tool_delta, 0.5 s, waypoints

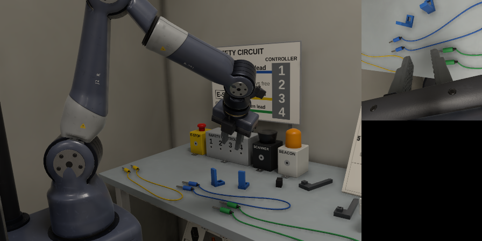R 125 257 880, -3 83 56, 80 36 -48, 30. Base. Camera 462, -1 21 98, 100 7 0

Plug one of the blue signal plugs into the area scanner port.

R521458574521480414500
